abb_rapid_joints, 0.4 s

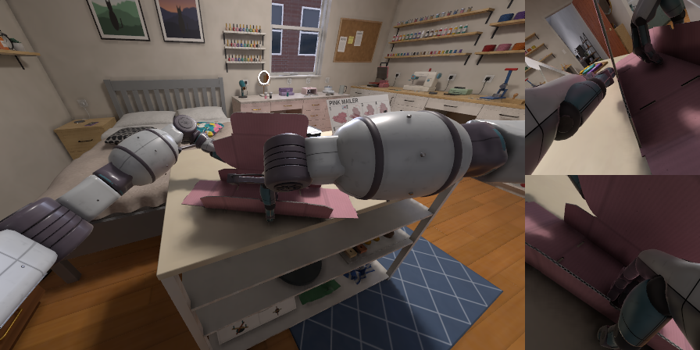R joints 138 37 -98 126 55 -84 94, 682 -14 822, 4 1 -100, 100 -2 4, 46, tips 22 24 153, 30 90 155, 6 92 154. L joints 109 33 -55 65 115 -82 -68, 888 128 811, -1 -32 -95, 6 95 -32, 34, tips 72 -129 90, 38 -177 120, 6 -189 126. Torso joints 219. Base. Head 1 32. Camera 283 1 1185, 85 2 -53, 2 -100 0
T_ROB_R: MoveAbsJ [138.3,37.3,-98.1,126.3,55.0,-84.0,93.8], vmax, fine, tool0;
T_ROB_R: g_MoveTo 46.2;
T_ROB_R: Set_thumb [21.7,24.3,153.4];
T_ROB_R: Set_index [29.6,89.6,154.7];
T_ROB_R: Set_middle [5.9,92.1,154.5];
T_ROB_L: MoveAbsJ [108.8,33.1,-54.7,64.6,115.4,-81.7,-68.2], vmax, fine, tool0;
T_ROB_L: g_MoveTo 33.6;
T_ROB_L: Set_thumb [71.7,-129.3,90.0];
T_ROB_L: Set_index [37.6,-177.2,119.8];
T_ROB_L: Set_middle [6.1,-189.3,125.7];
Set_torso [218.5];
Set_base [0.0,0.0,0.0];
Set_head [1.1,32.0];

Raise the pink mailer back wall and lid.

T_ROB_R: MoveAbsJ [137.1,36.8,-99.0,125.0,55.8,-83.3,92.8], vmax, fine, tool0;
T_ROB_R: g_MoveTo 61.7;
T_ROB_R: Set_thumb [21.2,18.8,153.9];
T_ROB_R: Set_index [31.6,102.9,155.9];
T_ROB_R: Set_middle [5.8,97.7,156.5];
T_ROB_L: MoveAbsJ [106.0,38.8,-55.7,75.5,111.6,-76.4,-60.5], vmax, fine, tool0;
T_ROB_L: g_MoveTo 36.6;
T_ROB_L: Set_thumb [75.7,-126.8,91.4];
T_ROB_L: Set_index [37.6,-177.3,119.7];
T_ROB_L: Set_middle [6.1,-189.1,126.0];
Set_torso [217.3];
Set_base [0.1,-0.1,0.0];
Set_head [1.2,32.0];
